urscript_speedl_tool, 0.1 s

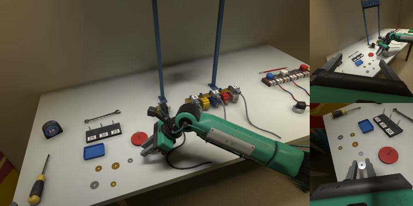R -90 578 461, -72 69 1, 2 0 100, 24. L -329 314 176, 32 21 93, 85 37 -37, 110. Camera 639, -6 63 78, 100 9 0

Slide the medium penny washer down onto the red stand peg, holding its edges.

speedl(in_tool([0.067, 0.153, -0.013, -0.38, 0.03, 0.41]), a=5) # right
rq_move(212) # right
speedl(in_tool([0.000, 0.000, 0.000, 0.00, 0.00, 0.00]), a=5) # left
rq_move(0) # left
